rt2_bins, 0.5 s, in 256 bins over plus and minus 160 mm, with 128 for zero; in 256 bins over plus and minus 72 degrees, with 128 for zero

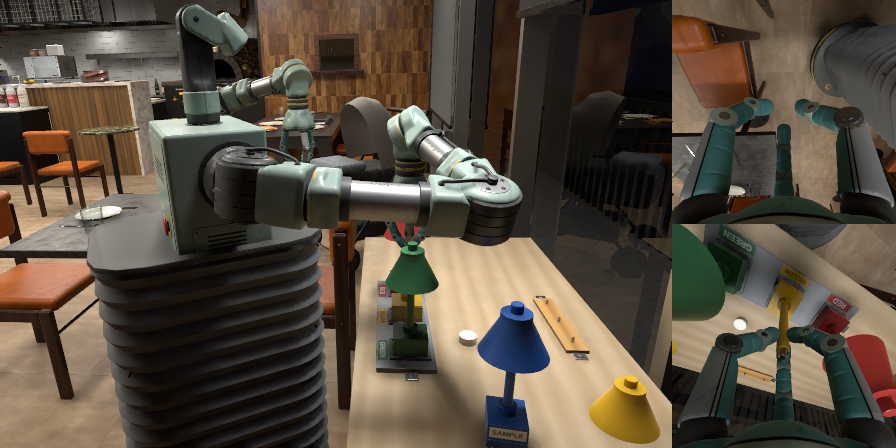R 398 -134 192, 0 0 -100, 53 85 0, 9, tips 0 -14 146, 11 6 146, -10 5 145. L 354 379 288, 0 0 -100, -2 -100 0, 29, tips 0 23 146, 20 -11 146, -19 -11 146. Base. Camera -130 -935 559, 39 86 -32, 91 -42 -3

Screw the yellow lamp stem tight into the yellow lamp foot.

0 128 128 129 128 128 230 221 128 119 130 137 132 131 120 134 131 128 128 128 128 128 128 203 128 128 128 128 128 128 128 128 128 128 128 128
